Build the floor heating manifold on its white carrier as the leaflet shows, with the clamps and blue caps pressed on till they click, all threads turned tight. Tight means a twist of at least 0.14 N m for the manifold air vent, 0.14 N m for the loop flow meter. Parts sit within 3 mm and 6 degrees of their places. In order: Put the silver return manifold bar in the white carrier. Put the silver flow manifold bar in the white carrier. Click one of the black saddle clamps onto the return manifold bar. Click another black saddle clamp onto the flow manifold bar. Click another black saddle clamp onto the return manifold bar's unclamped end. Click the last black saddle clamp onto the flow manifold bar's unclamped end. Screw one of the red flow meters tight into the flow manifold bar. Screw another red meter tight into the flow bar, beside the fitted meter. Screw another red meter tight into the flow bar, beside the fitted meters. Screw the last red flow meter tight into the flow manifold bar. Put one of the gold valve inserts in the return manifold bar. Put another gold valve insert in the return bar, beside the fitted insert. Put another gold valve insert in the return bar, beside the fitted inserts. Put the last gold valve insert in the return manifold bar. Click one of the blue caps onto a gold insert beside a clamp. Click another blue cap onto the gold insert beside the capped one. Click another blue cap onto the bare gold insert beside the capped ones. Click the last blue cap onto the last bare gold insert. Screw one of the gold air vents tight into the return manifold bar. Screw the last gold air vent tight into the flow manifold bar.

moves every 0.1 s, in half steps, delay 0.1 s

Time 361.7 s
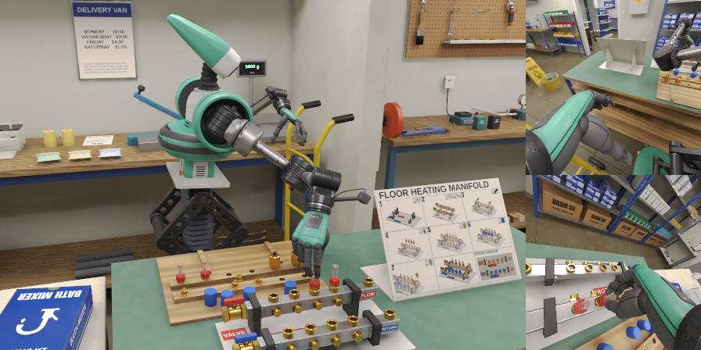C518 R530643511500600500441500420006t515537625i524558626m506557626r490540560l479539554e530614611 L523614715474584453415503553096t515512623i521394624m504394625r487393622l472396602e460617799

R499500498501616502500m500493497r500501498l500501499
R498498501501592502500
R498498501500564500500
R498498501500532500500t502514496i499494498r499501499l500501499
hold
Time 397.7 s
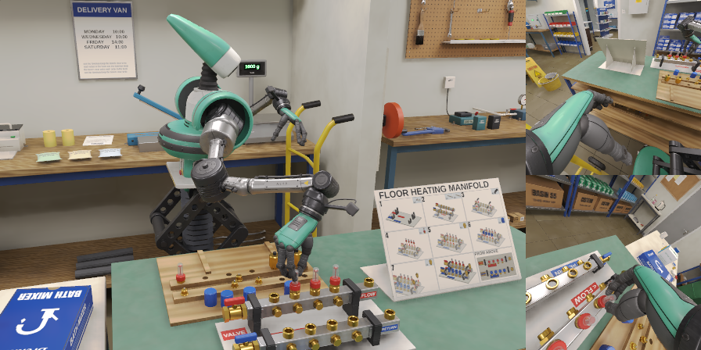C518 R519642507500600499428499430009t514533625i525558626m506557625r490542556l478542551e461606566 L523614715473584453415503553096t515512623i521394624m504394625r487393622l472396602e460617799

R498500501502396499500t500498500i500503500m500503500e416532529
R498500501502384499500t500495500i500506500m500507500r500500502l500500501e421550543
R498500501500382500500r500499504l500499503e435558550
R500500500500382500500t501498500r500498507l501498506
R499502498500382500500i499501500r500499506l501499503
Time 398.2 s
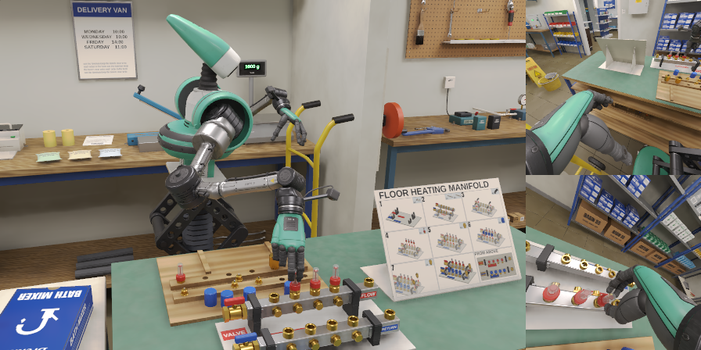C518 R518642507499600500514500401020t514528624i524564625m506564625r490541559l478541553e443615576 L523614715474584453415503553096t515512623i521394624m504394625r487393622l472396602e460617799

R499500498499382498500l500500502
R497500499501382497500r500500502l501499503
R499500498501382497500r500500502
R501500497501382497500r500500502
R503500498503382498500l500500502
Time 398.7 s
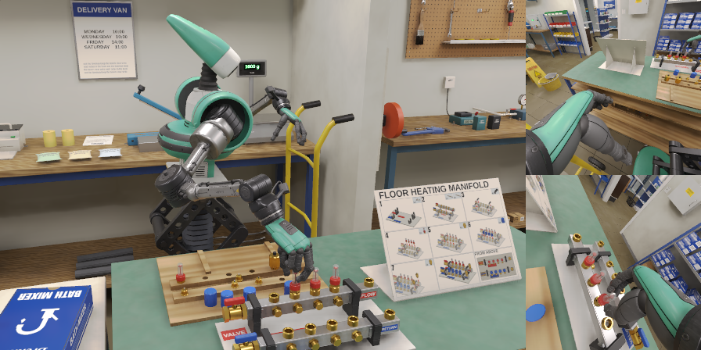C518 R518642507498600498593501464021t515529624i523564625m506564625r490540565l479539558e442611574 L523614715474584453415503553096t515512623i521394624m504394625r487393622l472396602e460617799

R503498501503386498500r500500501
R503496501501408497500
R501498502500438500500
R501500502500466500500
R500498500500486500500
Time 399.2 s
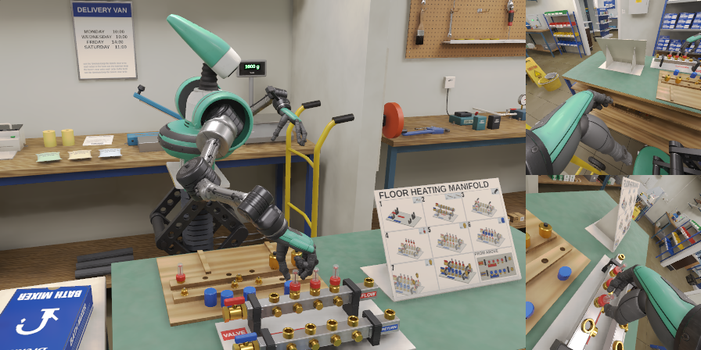C518 R518642507500600499591501541021t515529624i523564625m506564625r490540566l479539560e458602566 L523614715474584453415503553096t515512623i521394624m504394625r487393622l472396602e460617799

hold
hold
hold
Rt500503500i500498500m500498500
R498500501501502502500t500505500i500495500m500496500
R498500501500504500500
